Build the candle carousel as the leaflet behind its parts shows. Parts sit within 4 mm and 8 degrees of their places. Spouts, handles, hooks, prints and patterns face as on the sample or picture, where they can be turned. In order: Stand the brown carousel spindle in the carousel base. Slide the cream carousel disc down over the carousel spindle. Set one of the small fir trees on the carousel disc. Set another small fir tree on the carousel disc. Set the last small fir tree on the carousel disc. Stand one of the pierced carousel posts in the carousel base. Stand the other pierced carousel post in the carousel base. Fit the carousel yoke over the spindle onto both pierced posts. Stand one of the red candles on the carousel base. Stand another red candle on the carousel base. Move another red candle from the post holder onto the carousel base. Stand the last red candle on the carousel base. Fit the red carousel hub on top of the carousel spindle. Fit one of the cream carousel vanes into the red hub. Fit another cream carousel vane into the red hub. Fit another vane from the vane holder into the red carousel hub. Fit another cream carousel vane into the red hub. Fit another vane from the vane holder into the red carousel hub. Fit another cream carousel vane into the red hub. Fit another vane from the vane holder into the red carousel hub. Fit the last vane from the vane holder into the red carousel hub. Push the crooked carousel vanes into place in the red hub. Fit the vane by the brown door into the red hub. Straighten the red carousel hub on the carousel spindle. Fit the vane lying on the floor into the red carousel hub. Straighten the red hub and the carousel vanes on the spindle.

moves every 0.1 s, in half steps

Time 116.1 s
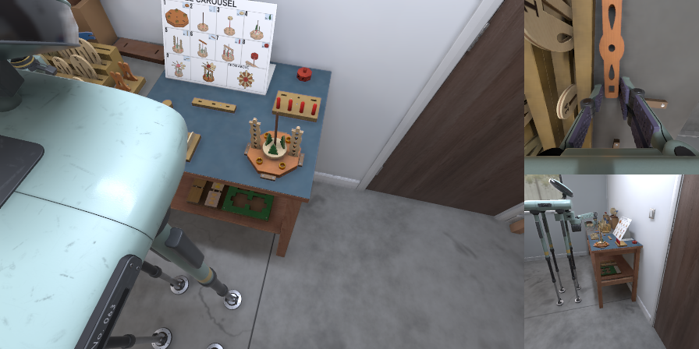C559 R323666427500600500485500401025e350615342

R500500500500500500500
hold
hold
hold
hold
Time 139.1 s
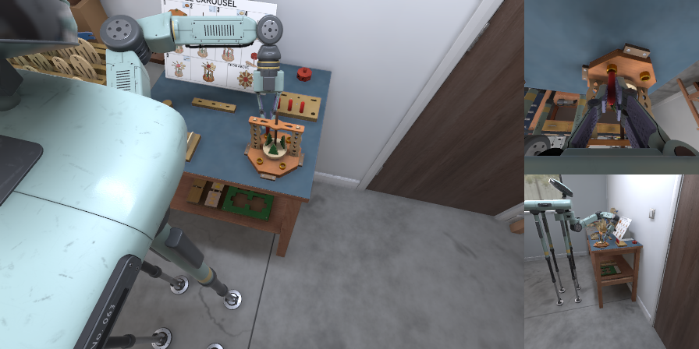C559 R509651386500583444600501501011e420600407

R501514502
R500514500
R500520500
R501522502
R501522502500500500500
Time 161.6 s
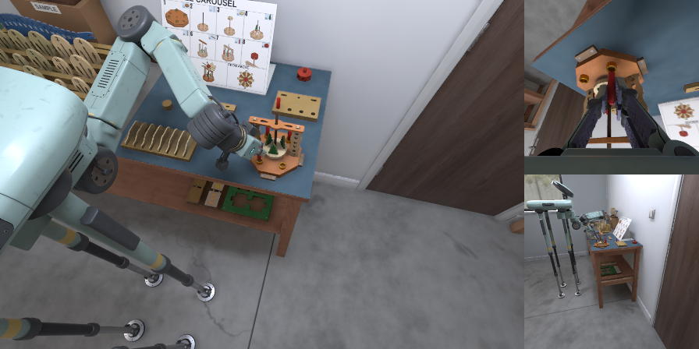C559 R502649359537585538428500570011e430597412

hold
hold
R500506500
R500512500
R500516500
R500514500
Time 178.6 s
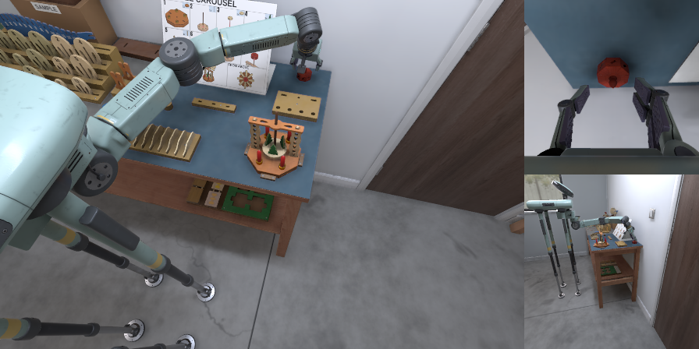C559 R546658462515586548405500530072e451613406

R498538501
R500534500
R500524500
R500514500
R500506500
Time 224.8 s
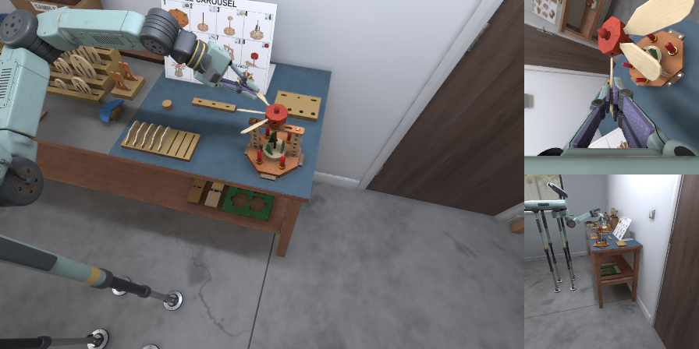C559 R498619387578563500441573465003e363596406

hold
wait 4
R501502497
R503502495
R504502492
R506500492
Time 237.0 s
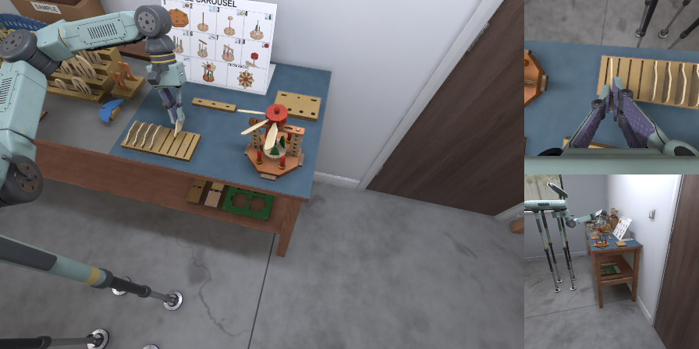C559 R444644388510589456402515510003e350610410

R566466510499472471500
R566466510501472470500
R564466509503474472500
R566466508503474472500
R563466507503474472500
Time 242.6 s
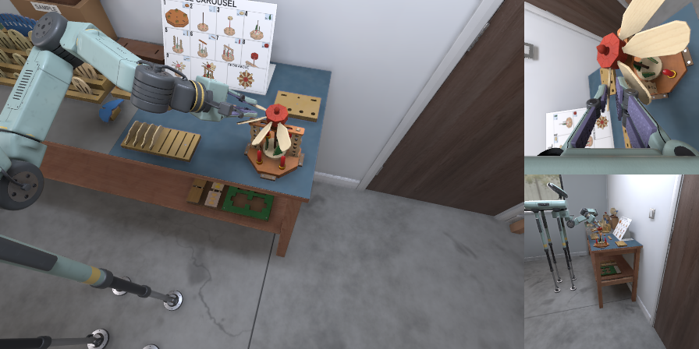C559 R496620371568559544473576440014e384596403

R496500476499460498500e579500472
R501502477500464500500e576500469
R501504477500466500500
R502502480500472500500
R502500487500478500500
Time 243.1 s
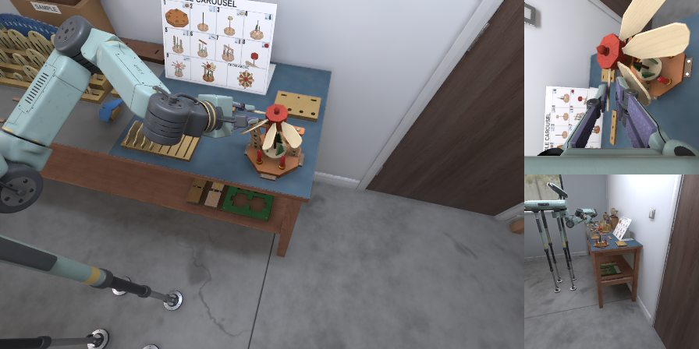C559 R496620366552559562492576435014e401593394

R500502494500488500500
hold
R500498500
R501494502500500500500
hold
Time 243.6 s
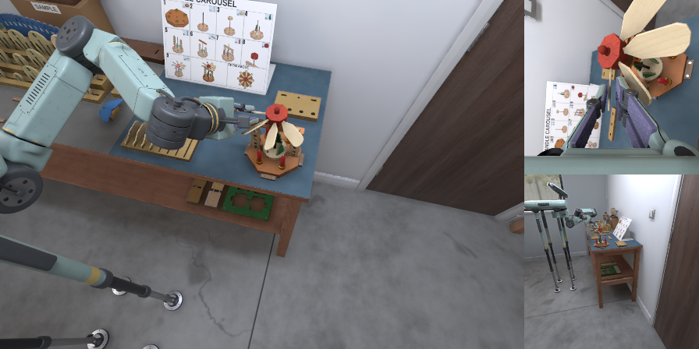C559 R496620365550558564495576435014e404592392

R501498502
hold
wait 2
R493492492
R486482483
R472470471
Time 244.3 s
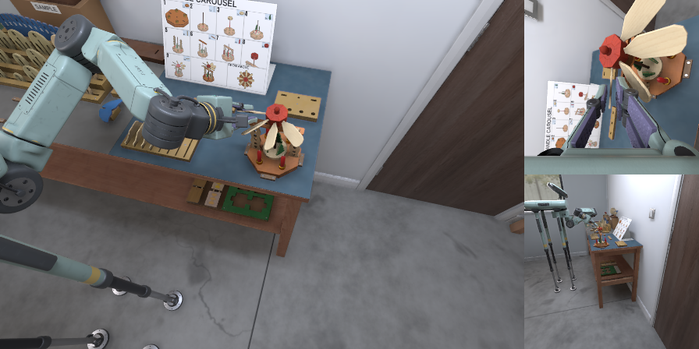C559 R494618364550558564495576435014e404591392

R459470469500502500500
R446490488494512502500
R438514509488522502500
R442526523484530503500e415558563
R452526522485532505500
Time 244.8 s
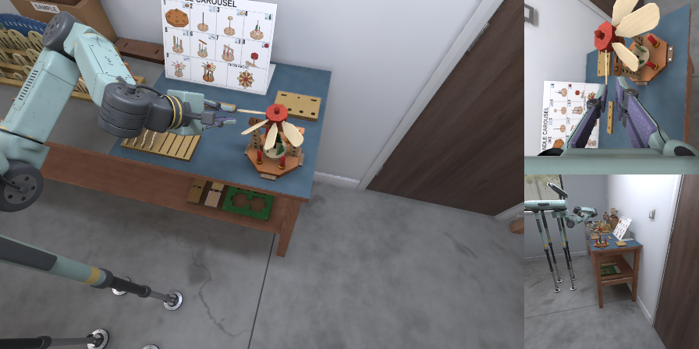C559 R481617362558563552485571431014e391595400

R457524518483536507500
R459522517483536507500
R459522517483534507500
R457524518483536507500
R459522517484536509500
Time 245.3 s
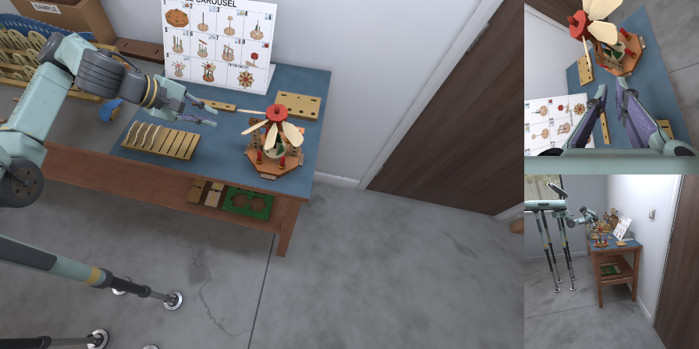C559 R470623367566572522458559431014e369614410

R457522518485536511500e442576510
R457524518487534513500e454570506
R457524518487534513500
R457522518488536514500
R457524518490536514500
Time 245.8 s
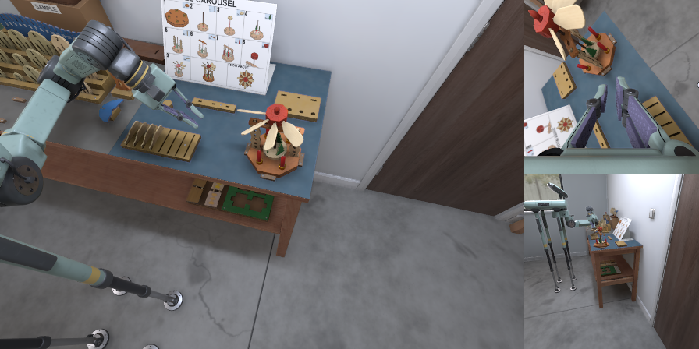C559 R459629371560580492432546442014e357631412

R457524518490536516500
R455522517490536516500
R455522517493536517500
R456524519493536517500
R456524519495536518500e483492499
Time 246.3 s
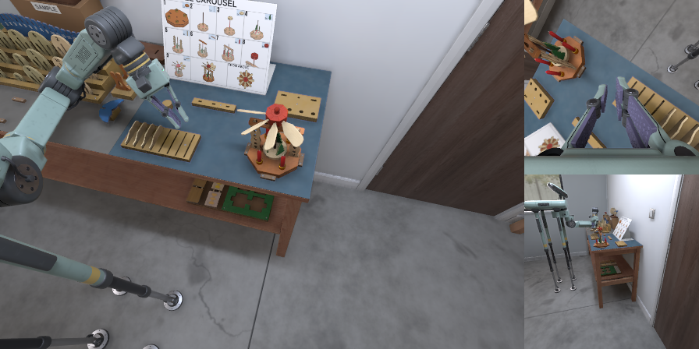C559 R447635376542585469412531465014e352639411

R456522519495534518500e471464501
R456520519497534518500e465446501
R456522519497536518500e473446500
R456522519500536519500
R456522520500536519500e482438497
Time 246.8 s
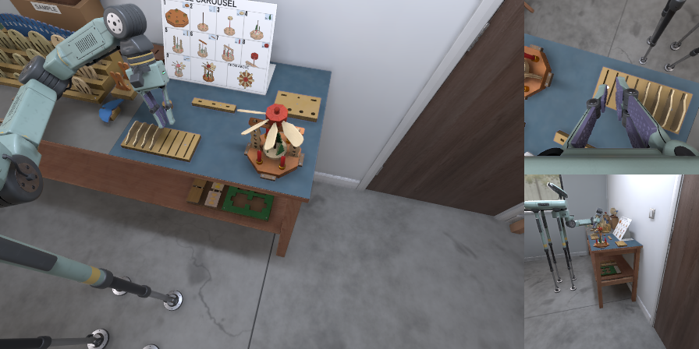C559 R435641381516589457401515495014e346629411

R456520520502534518500e479418494
R452522522504534518500e480422492
R452532520503530516500e480440490
R454536521502524512500e479448488
R469534514e480466490
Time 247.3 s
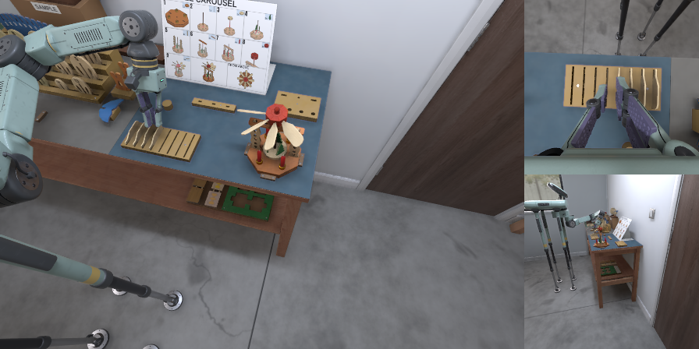C559 R423648386491590457403501523014e340612408

R485528507e487482494
R499520503e495494497
R501510502
R500502500
hold
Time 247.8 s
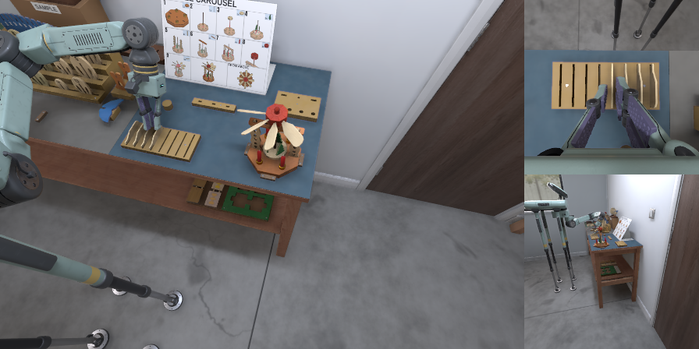C559 R421652387490590457403500524014e338610408

hold
hold
R500508500
R500516500
R498526501
R497530499501502502500
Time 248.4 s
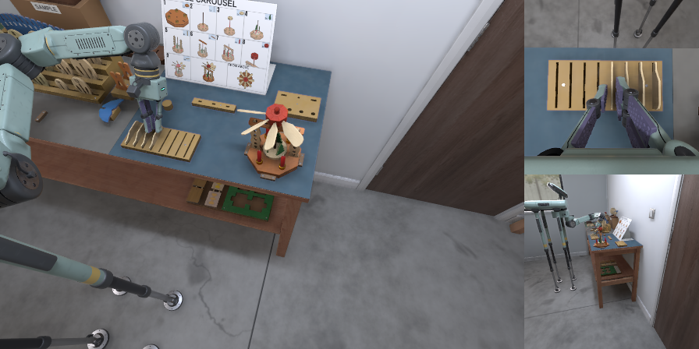C559 R421656387490590457403500524014e338612408

R499528498
R500520500500500500500
R501512502
hold
R500502500
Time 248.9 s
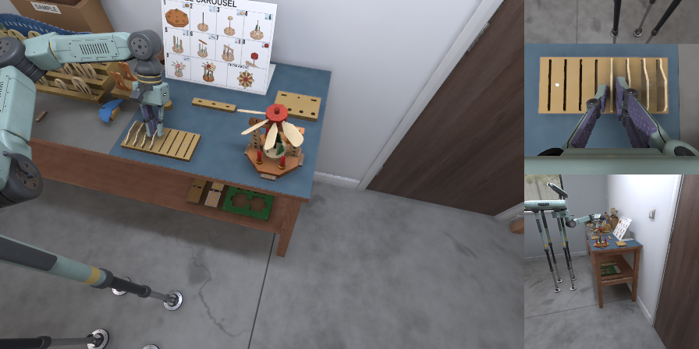C559 R421660387489590458403500525014e338614408

R500500500500500500486
hold
hold
hold
hold
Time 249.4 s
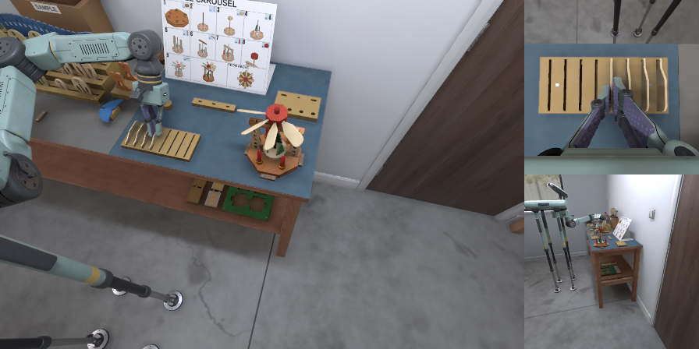C559 R421660387489590457403500525003e338614408

hold
hold
hold
hold
hold
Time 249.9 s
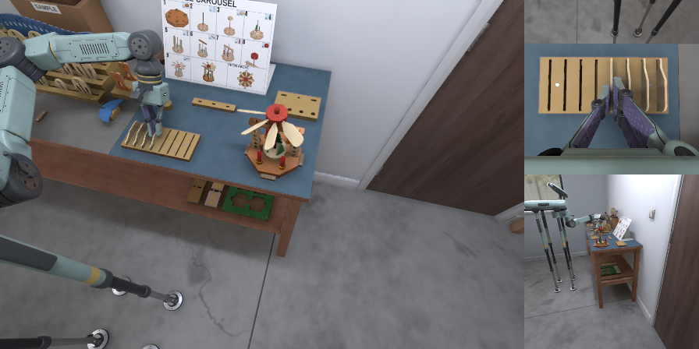C559 R421660387489590458403500525003e338614408

R500488500
R504474501
R520458502
R541448504499496496500
R561448506498488488500
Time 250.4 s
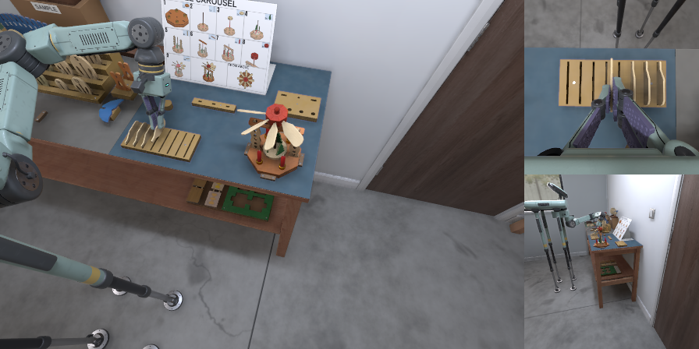C559 R427651388491590457403502523003e342610408

R573458506497480478500e517488501
R576464507498474473500e506496500
R576466507499472471500
R576466507501472470500
R571466506501474470500
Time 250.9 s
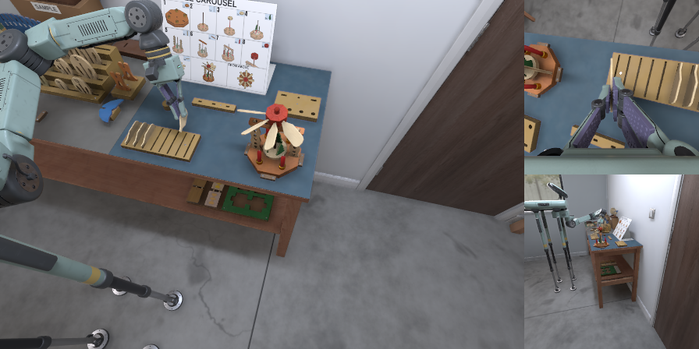C559 R447641390522588458403525501003e345609409

R573466506501474470500
R573466506503472472500
R573466506505472471500
R573466506507472470500
R573466504508474472500
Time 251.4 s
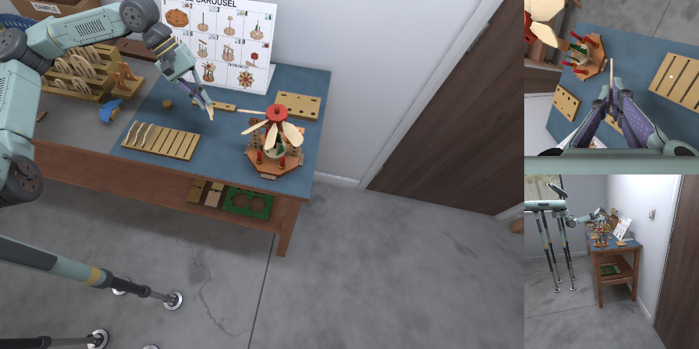C559 R466632391552580470415548480003e347609409

R573466504508474472500e507474496
R572466502510474474500e508466493
R572466502512472473500e514462491
R573468504515472474500
R572468502514474477500
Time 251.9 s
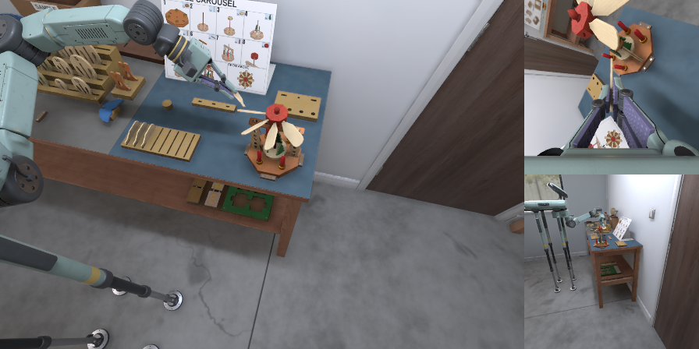C559 R485623392574567493434568468003e351600407

R572470487511482482500e543462490
R566476477506488487500e556488499
R548486474e549504503
R526496477
R510500484
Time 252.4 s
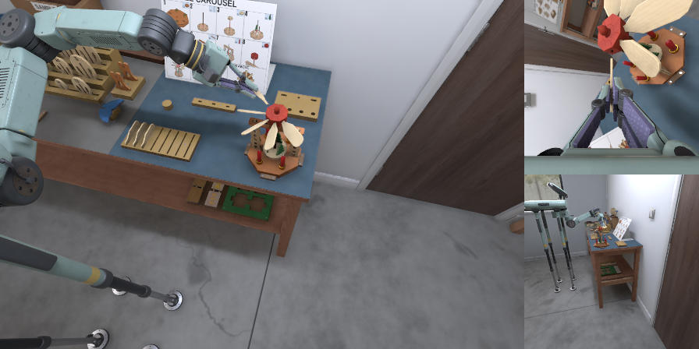C559 R497619387579562501442574466003e362596406

hold
R501502497
hold
hold
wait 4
R503500497
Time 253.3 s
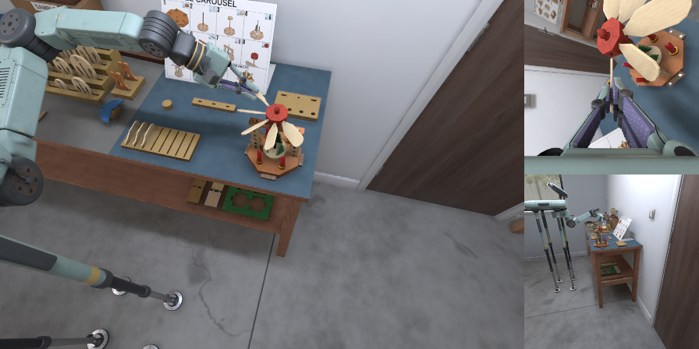C559 R498619386579562501442574466003e363595406

R504502494499502498500
R506502494
R504502494
R504500492
R504500492
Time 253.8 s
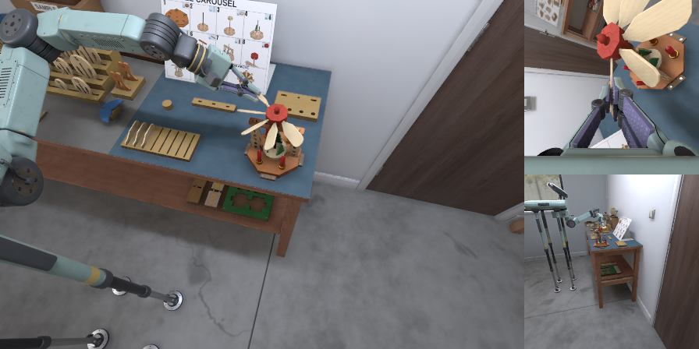C559 R499620384579561500442575466003e364596406

hold
R501500497
hold
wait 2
R505498496502502499500
R510498491503504501500
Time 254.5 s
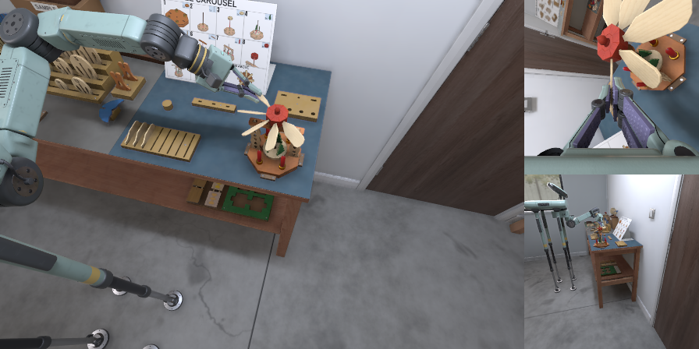C559 R500620383579561500442575467003e364595406

R513498487503506501500
R511498488503506501500
hold
R503500495
R501500497
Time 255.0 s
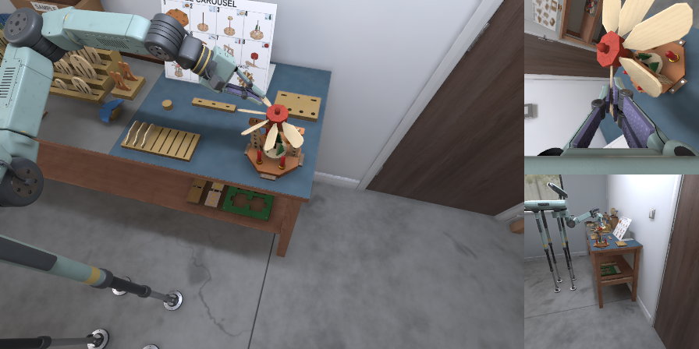C559 R502619381578562499440575470003e367595406

hold
hold
R497500497499492498510e499506503
R491500492499484498508e501510504
R487502487499474498500e507506502
R485502486497468499500e514498498
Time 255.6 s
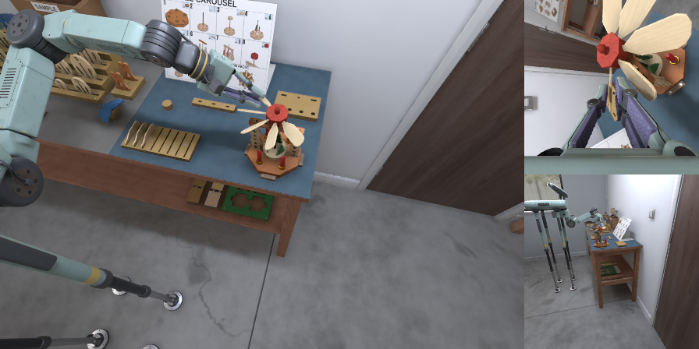C559 R500619380579561507445575464014e368596406

R486502482497462499500e522492495
R485500480499460498500e534500495
R489500478499462498500e544498492
R491502478499462498500e554502491
R492502475499460498500e560492485
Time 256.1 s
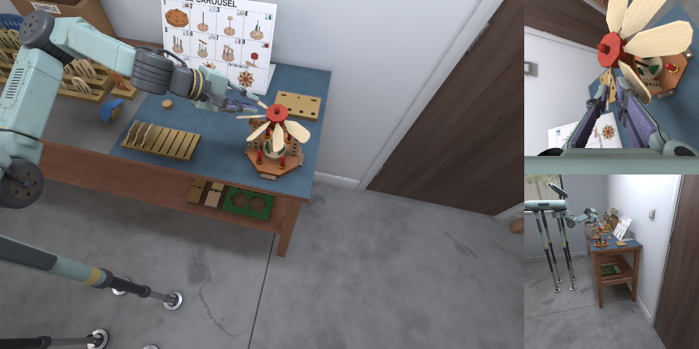C559 R497620375573560532462575447014e377596404

R494502475499460498500e567494480
R495502477499460498500e572498477
R496504476499462498500e572492470
R500504475499464498500
R501500477499466498500
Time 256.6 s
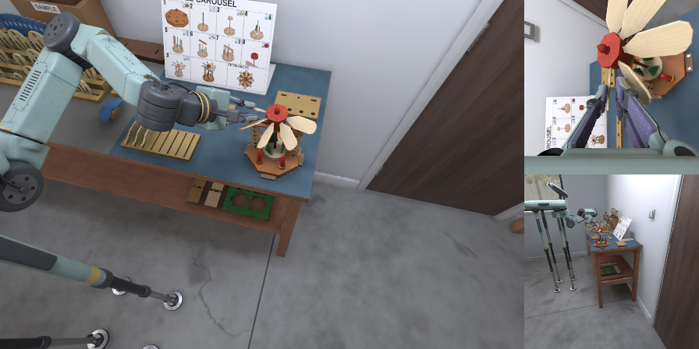C559 R496620368559559555484576437014e395593397

R501502483499472498500
R502502487499480498500
R502500493500488500500
hold
R501498502
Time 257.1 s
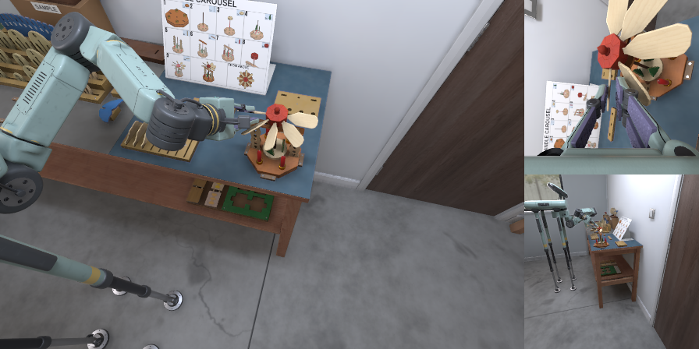C559 R496620365550558564496576435014e403590392

R499498504
hold
R500498500
hold
hold
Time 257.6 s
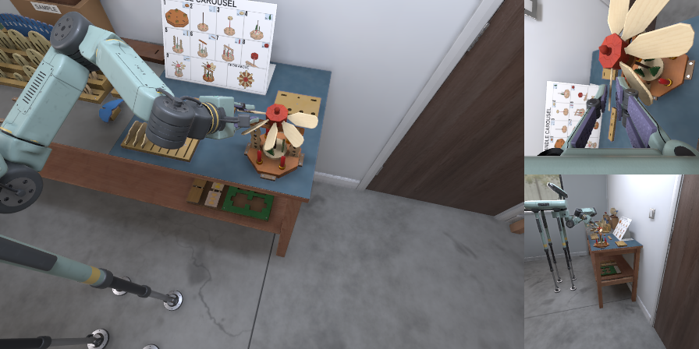C559 R496620366550558564495576435014e403590392

hold
R494492494
R484482484
R470470472
R459468469498500501500
R444490489494510502500
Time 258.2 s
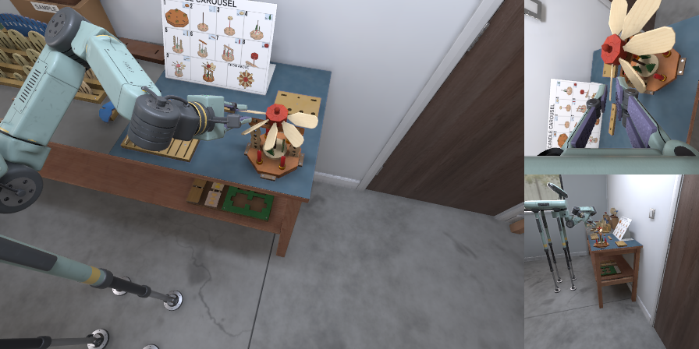C559 R490615361550559563495575434014e401587391

R434514511490522501500
R437526525484530503500e407560570
R448526521483534506500
R456524519483536507500
R456524519483536507500
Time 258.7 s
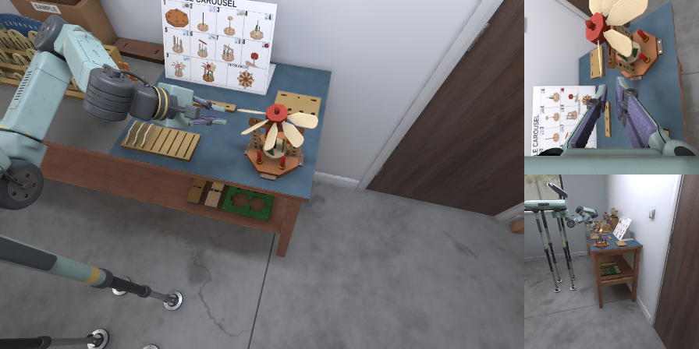C559 R475619364562567541475566430014e380600405

R454522519483536507500
R451522518483536507500
R453522517484536509500
R454524519487536511500
R456524519487534513500e451574505
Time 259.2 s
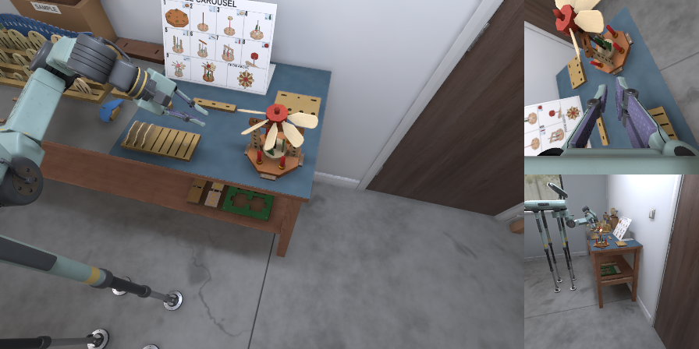C559 R463625369565575510448554434014e359621412

R453522517487534513500
R453522517488536514500
R454524519490536514500
R454524519490536516500
R451522518490534516500
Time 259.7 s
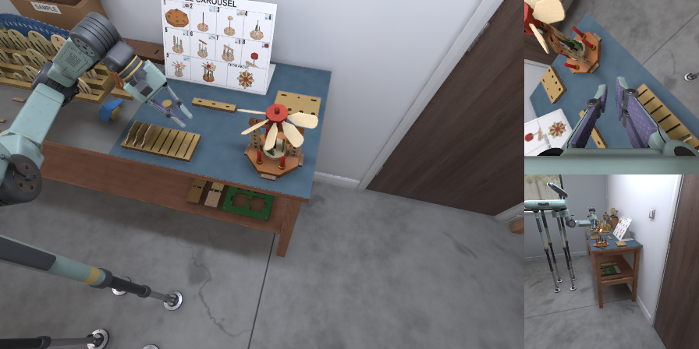C559 R450631374554582482423540450014e349635411

R452522520493534517500
R452522520495536516500
R452522520495536518500e483494499
R449522518495536518500e468470500
R452522520495536518500e464446499
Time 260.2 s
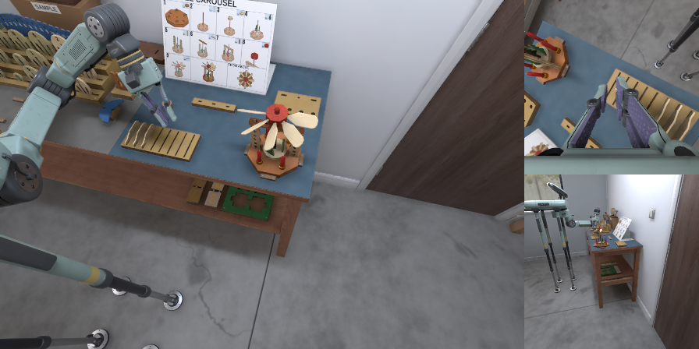C559 R437637379533587463406525476014e344636410

R452522520497536518500e470440497
R452522520500534519500e476440497
R450522520502534518500e482442495
R449522523502536518500e483432493
R450522522502536518500e482432491
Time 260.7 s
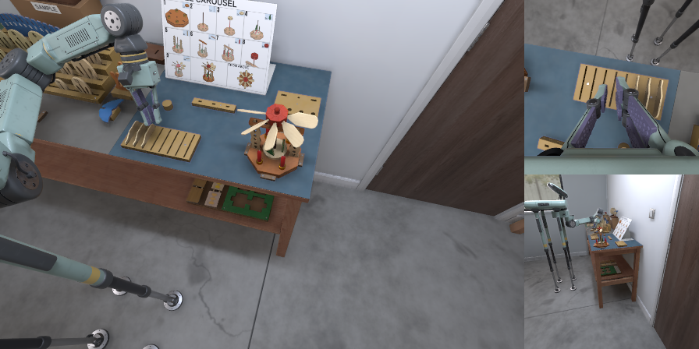C559 R424643385504589456401509508014e337621409

R450528520502530514500e479440488
R450536520502522512500e470452485
R465536515502512508500e475468487
R485530507e487480492
R496520501e494480494
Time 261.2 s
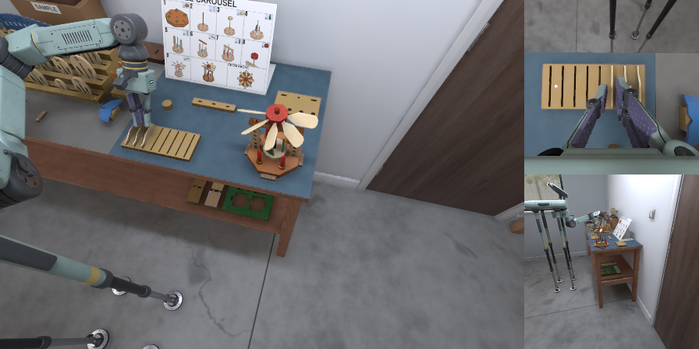C559 R414651389489590457403500524014e332610406

Re496482495
R500502500
hold
hold
hold
R501506502
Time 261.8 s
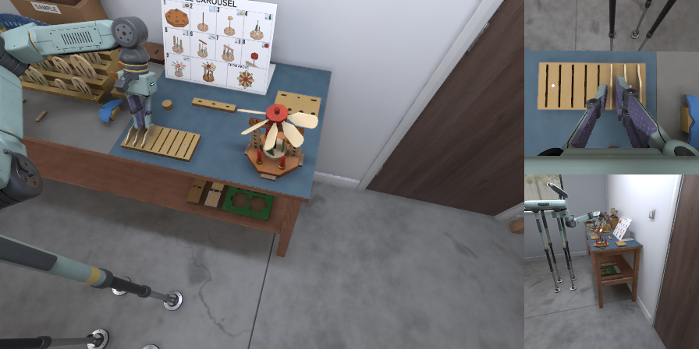C559 R414652389489590458403500524014e332608405

R503516501
R503526501
R500530500
R500528500
R500520500e498506501
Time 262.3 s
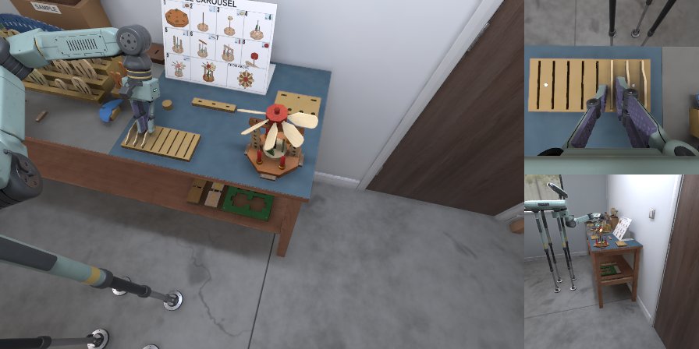C559 R414659389489590458403500524014e331611406

R500512500e500500500
R500506500e497496499
hold
hold
R500500500500502500486
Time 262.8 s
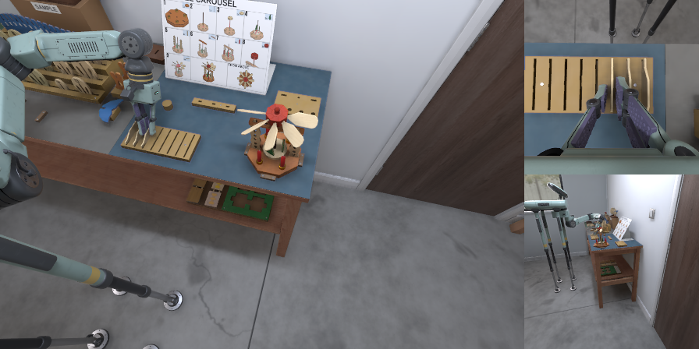C559 R415660389489590458403500524014e331611406

hold
hold
hold
hold
hold
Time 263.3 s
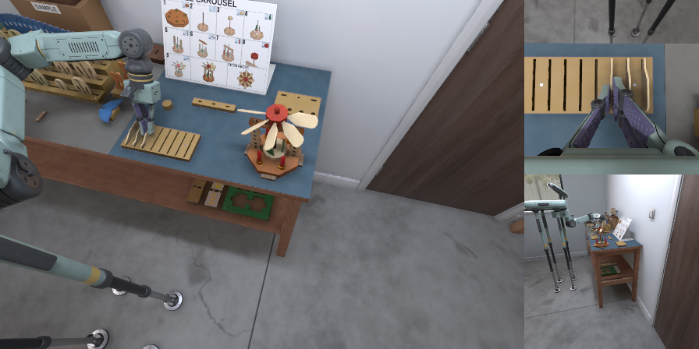C559 R414660389489590458403500525003e331611406

hold
hold
hold
hold
R500486500
